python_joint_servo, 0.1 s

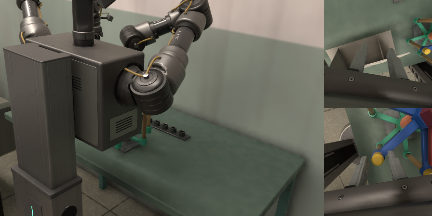R joints 119 -9 -95 138 -56 2 -31, 248 44 218, 0 21 -98, 100 0 0, 38. L joints 148 54 -127 121 -76 28 -58, 441 371 348, 15 -9 -98, -50 -87 0, 38. Torso joints 714. Base. Camera -628 -824 766, 73 55 -40, 62 -78 6
right.servo_j([2.072, -0.154, -1.651, 2.405, -0.984, 0.033, -0.537])
right.gripper.move(0.038)
left.servo_j([2.589, 0.949, -2.224, 2.114, -1.324, 0.487, -1.005])
left.gripper.move(0.038)
torso.move(0.714)
base.move(0.000, 0.000, 0.000)

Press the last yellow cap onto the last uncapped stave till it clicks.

left.servo_j([2.589, 0.949, -2.224, 2.115, -1.323, 0.487, -1.004])
